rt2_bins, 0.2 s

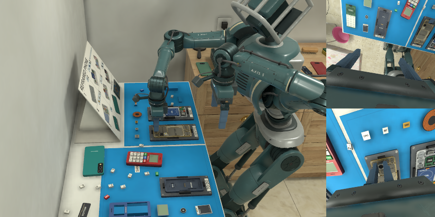R 451 13 42, 0 0 -100, 0 -100 0, 15. L 277 311 319, 0 0 -100, 0 -100 0, 110. Base. Camera 556 1292 1032, -8 -82 -57, -100 8 3

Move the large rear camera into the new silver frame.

0 128 94 128 128 128 128 224 128 128 128 128 128 128 0 128 128 128
